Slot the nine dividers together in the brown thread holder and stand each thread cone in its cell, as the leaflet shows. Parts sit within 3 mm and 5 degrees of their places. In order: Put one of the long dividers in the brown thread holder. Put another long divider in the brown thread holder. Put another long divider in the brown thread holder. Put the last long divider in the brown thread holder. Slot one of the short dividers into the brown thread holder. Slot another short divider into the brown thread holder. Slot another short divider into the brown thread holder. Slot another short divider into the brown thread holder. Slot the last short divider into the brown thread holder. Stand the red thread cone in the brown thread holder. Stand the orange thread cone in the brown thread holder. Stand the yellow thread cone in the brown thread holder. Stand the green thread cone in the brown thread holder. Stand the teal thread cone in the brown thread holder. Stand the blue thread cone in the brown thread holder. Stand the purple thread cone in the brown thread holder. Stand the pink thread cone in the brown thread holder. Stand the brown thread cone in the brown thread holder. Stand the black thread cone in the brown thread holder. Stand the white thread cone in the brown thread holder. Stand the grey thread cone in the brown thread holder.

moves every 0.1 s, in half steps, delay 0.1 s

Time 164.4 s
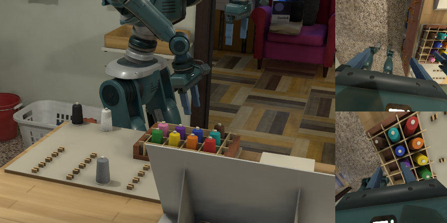C522 R523660655522598503449514415051e454557659 L566618716500600500449499414110e591568787

R385502523518522513500e424484528
R386502527518524513500e447464536
R386500527518524515500
R385502533518524515500
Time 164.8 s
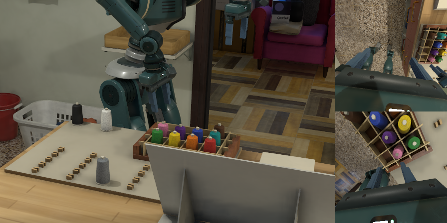C522 R499660661514598513434519428051e440552666 L566618716499600500449499414110e591568787

R386500537516524515500
R389500542515524517500
R393500547515524517500
R394502551515524519500
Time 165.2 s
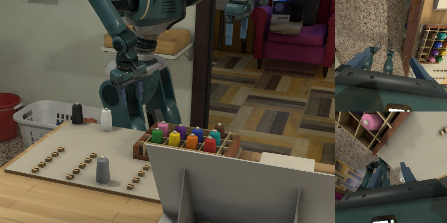C522 R475660670507597523420519443051e435543675 L566618716500600500449499414110e591568787

R395504555513524518500
R399504560513522518500
R404506563513522518500
R406510565513522518500
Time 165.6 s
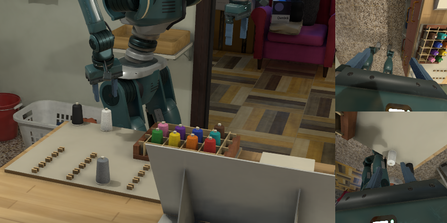C522 R453661683500595532410513460051e433538680 L566618716500600500449499414110e591568787

R406514565511520518500
R412522564511520520500
R425528558509518518500
R449530540508512514500
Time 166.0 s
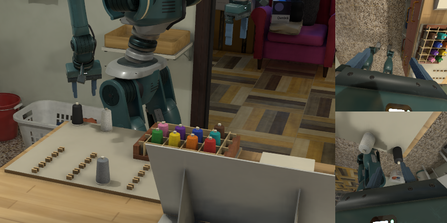C522 R435666697493591540403504475051e434541677 L566618716500600500449499414110e591568787

R472528520504508511500
R489518506
R498506502
R500500500500500500500
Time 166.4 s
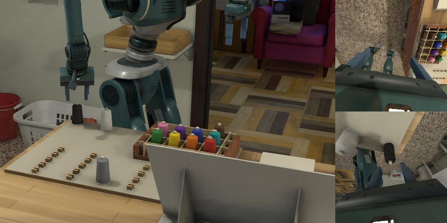C522 R431670700490590542402500478051e435545672 L566618716500600500449499414110e591568787

hold
hold
R500512498
R500524500
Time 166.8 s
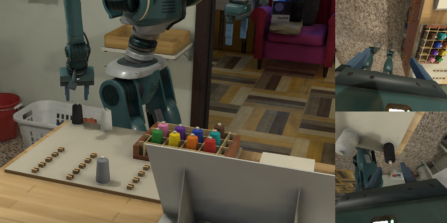C522 R431671700490590542402500478051e435546672 L566618716500600500449499414110e591568787

R500538500
R500544500
R500538500
R500524500
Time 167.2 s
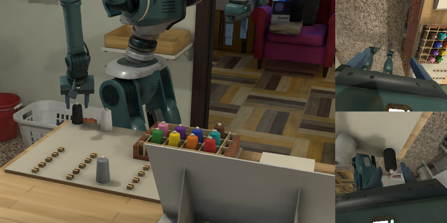C522 R431679700491590542402500478051e436555666 L566618716500600500449500414110e591568787

R500512500
hold
hold
R500498500500500500460
R500498500500500500460
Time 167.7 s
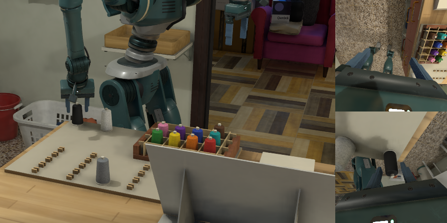C522 R431681700491590542402500478051e436557665 L566618716500600500449499414110e591568787

R500500500500500500460
R500500500500500500460
R500500500500500500466
hold
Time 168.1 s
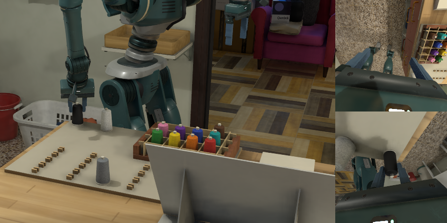C522 R431681700490590542402500478033e436557665 L566618716500600500449500414110e591568787

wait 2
R500482500
R502458498500504500500
R513428494498512500500e484422556
R530410489496522499500
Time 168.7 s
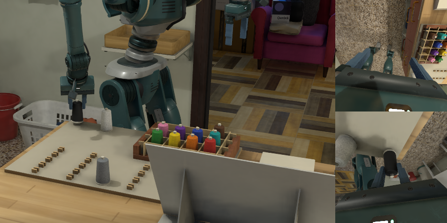C522 R431674700491590542402500481033e435547672 L566618716500600500449500414110e591568787

R554414481496526499500
R576430472498526500500
R592452463498526500500
R602468459498528500500
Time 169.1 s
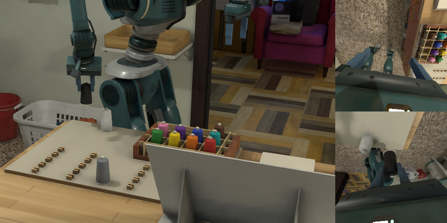C522 R444657695499592540400499499033e436533684 L566618716500600500449500414110e591568787

R606482459498528500500
R609494458498528500500
R609500456498528498500
R609502456498528498500
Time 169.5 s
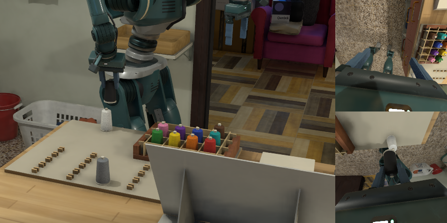C522 R467654685507592538402499519033e442533679 L566618716500600500449500414110e591568787

R609502456500528498500
R609504456500528498500
R611506456500528498500
R611506456501528496500
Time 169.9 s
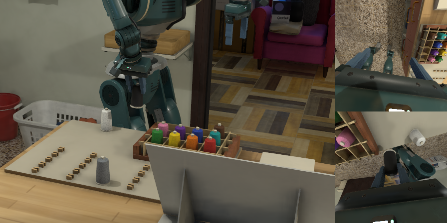C522 R490654676515592535408500539033e451538671 L566618716500600500449500414110e591568787

R611506456501528496500
R609508456501528496500
R609512456503528496500
R609516456503528496500
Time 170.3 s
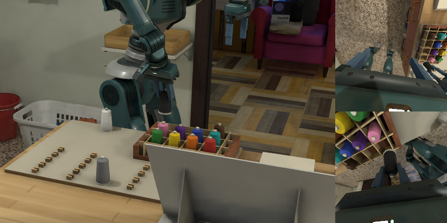C522 R514655667523592532417501556033e463544664 L566618716500600500449500414110e591568787

R605522457503528496500
R596528460503526496500
R568534471503520496500
R535532484502514498500
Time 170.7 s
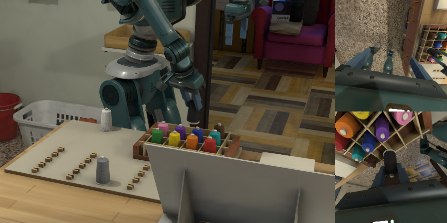C522 R535660658530590530429500570033e476553659 L566618716500600500449500414110e591568787

R514520492500508498500
hold
hold
hold
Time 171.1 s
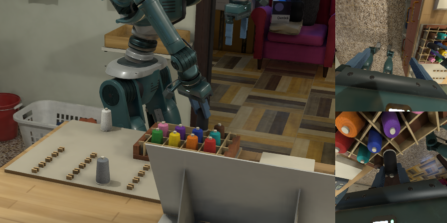C522 R538664657532590529432501574033e477555658 L566618716500600500449500414110e591568787

R500514500
R500528500
R500540500
R500546500
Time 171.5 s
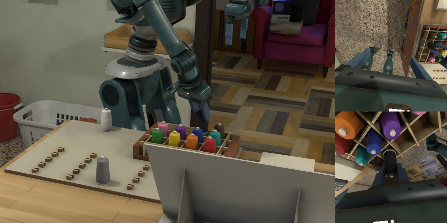C522 R538667657532590529432501573033e478557657 L566618716500600500449499414110e591568787

R500540500
R500526498
R500516500
R500508500
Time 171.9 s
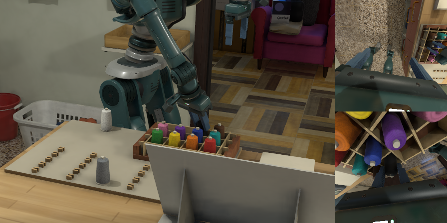C522 R538676657532590529432501574033e480564655 L566618716500600500449500414110e591568787

R500504500
hold
hold
R500500500500500500510
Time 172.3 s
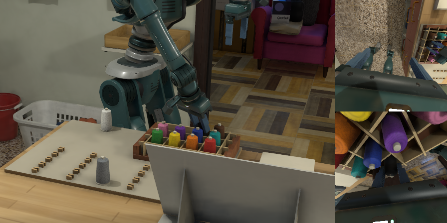C522 R538677657533590529432501574033e480565655 L566618716500600500449499414110e591568787

hold
hold
hold
R500496500
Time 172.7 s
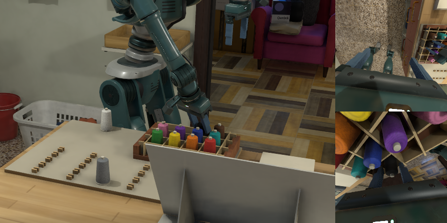C522 R538677657533590529432501574043e480565655 L566618716500600500449499414110e591568787

R500480500
R498458502
R487430506
R472414511500500500508
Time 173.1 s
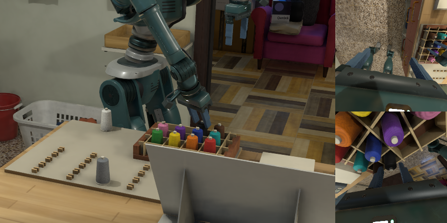C522 R537668658533590529432501574043e477557657 L566618716500600500449500414110e591568787

R441430523
R415460534
R400484540
R396496541
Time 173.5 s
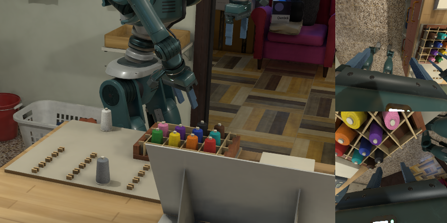C522 R521657664533590528433501574051e462546663 L566618716500600500449499414110e591568787

R395502543
R395502543
R395502543
R393502543
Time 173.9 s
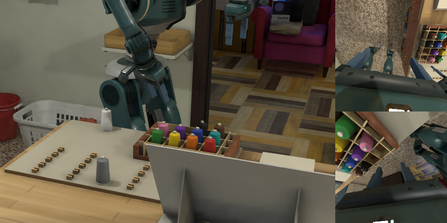C522 R498657673533590529433501574051e446542670 L566618716499600500449499414110e591568787

R393506543
R393510543
R396514541e440498543
R398522539
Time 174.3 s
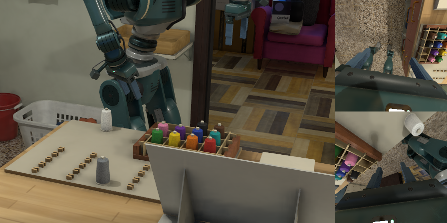C522 R475659682533590528433501574051e432540679 L566618716499600500449499414110e591568787

R406536539
R419546533
R448544520
R474536508
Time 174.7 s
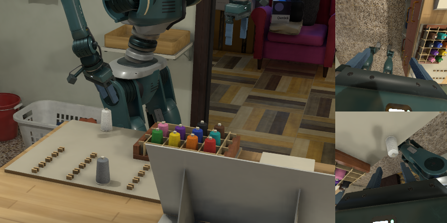C522 R459667689533590529433501574051e423545682 L566618716500600500449499414110e591568787

R491522503
hold
hold
hold
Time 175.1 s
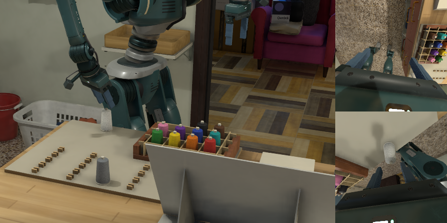C522 R458670689532590529432501574051e423548680 L566618716500600500449499414110e591568787

R500510502
R500524502
R500538500
R498544500
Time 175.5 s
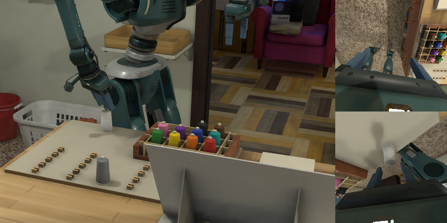C522 R458675689532590529432501574051e422552677 L566618716500600500449499414110e591568787

R500538500
R500524500
R500512500
hold
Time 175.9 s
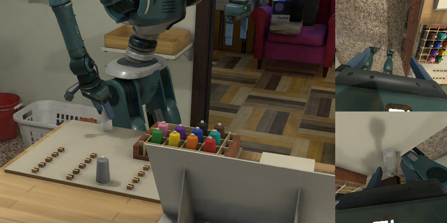C522 R458681689532590529432501574051e422558674 L566618716500600500449499414110e591568787

hold
R500500500500500500460
R500500500500500500460
R500500500500500500460
